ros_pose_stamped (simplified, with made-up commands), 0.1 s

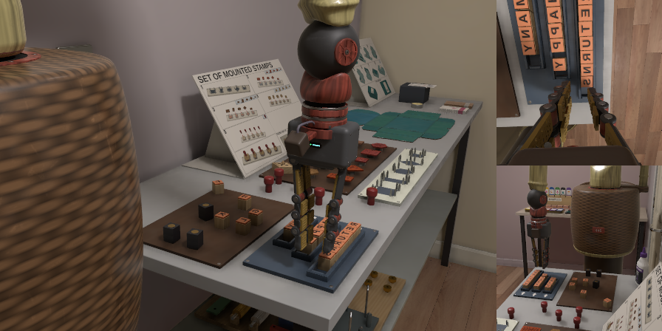R 431 -213 61, 0 1 -100, 4 -100 -1, 26. Camera -181 -488 395, 79 52 -32, 55 -84 1
pose: {position: {x: 0.4309, y: -0.2129, z: 0.0607}, orientation: {x: -1.000, y: -0.021, z: -0.001, w: 0.003}}
gripper: {position: 0.0263}

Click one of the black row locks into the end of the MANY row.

pose: {position: {x: 0.4199, y: -0.1671, z: 0.0692}, orientation: {x: -1.000, y: -0.026, z: -0.001, w: 0.003}}
